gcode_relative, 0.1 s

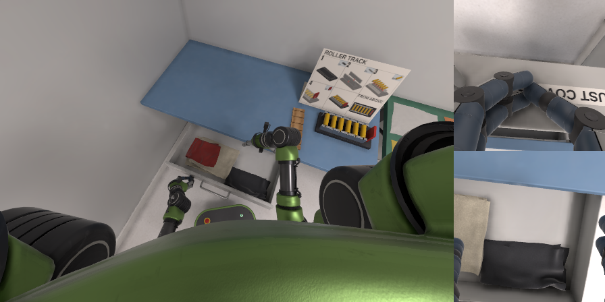R 411 -217 923, 23 -14 -96, -34 -94 6, 126, tips 0 -75 146, 12 74 147, -12 74 147. L 361 163 739, 52 -32 -79, 52 86 -1, 0, tips 0 3 143, 12 -5 146, -12 -5 145. Base. Head -9 66. Camera 89 -8 1654, 41 -6 -91, -15 -99 0

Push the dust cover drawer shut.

T2 G91 G1 X5.5 Y-2.9 Z0.0
